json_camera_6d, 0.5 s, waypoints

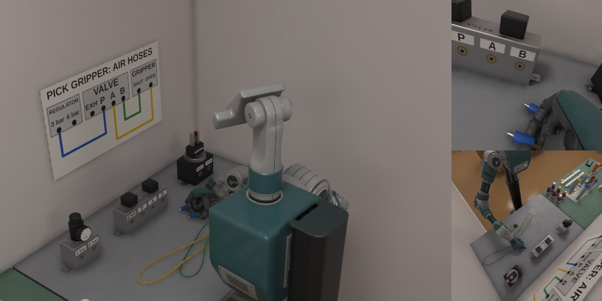R -105 222 2077, -32 91 27, -69 -42 59, 1, tips 18 34 105, 19 58 106, 6 43 69, -9 40 61, -21 40 55. Base. Camera 1224, 0 -87 -50
{"arm": {"position": [-0.105, 0.222, 2.077], "rotation": [-0.644, -0.006, -0.765, -0.693, -0.419, 0.587], "gripper": 0.001, "thumb": [0.018, 0.034, 0.105], "index": [0.019, 0.058, 0.106], "middle": [0.006, 0.043, 0.069], "ring": [-0.009, 0.040, 0.061], "little": [-0.021, 0.040, 0.055]}, "base": [0.000, 0.000, 0.000]}

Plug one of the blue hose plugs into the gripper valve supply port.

{"arm": {"position": [-0.118, 0.198, 2.053], "rotation": [-0.737, -0.084, -0.671, -0.588, -0.410, 0.697], "gripper": 0.000, "thumb": [0.019, 0.042, 0.102], "index": [0.020, 0.051, 0.104], "middle": [0.006, 0.043, 0.064], "ring": [-0.009, 0.041, 0.057], "little": [-0.021, 0.040, 0.052]}, "base": [0.000, 0.000, 0.000]}
